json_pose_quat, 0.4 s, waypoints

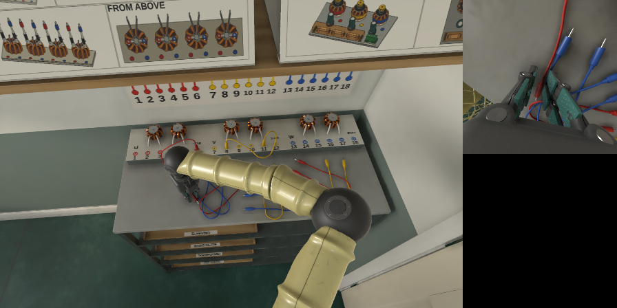R 698 29 23, 0 0 -100, 75 -67 0, 22. Base. Camera 302 -233 965, 53 13 -84, 20 -98 -3
{"arm": {"position": [0.698, 0.029, 0.023], "rotation": [0.001, 0.913, 0.409, -0.003], "gripper": 0.022}, "base": [0.000, 0.000, 0.000]}

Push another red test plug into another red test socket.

{"arm": {"position": [0.693, 0.034, 0.019]}}
